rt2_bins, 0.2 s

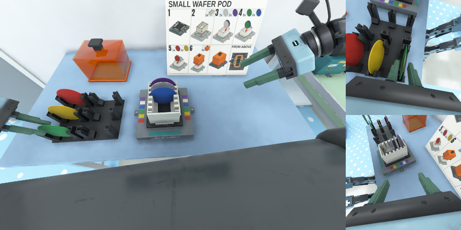R 445 -266 1008, 20 68 -70, 96 -28 0, 78. L 405 387 896, -4 -61 -79, -100 7 -1, 23. Base. Head -8 60. Camera 192 -9 1257, 49 -7 -87, -14 -99 0

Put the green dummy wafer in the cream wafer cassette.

0 128 128 128 128 128 128 74 128 128 128 128 128 128 248 128 128 128 128 128
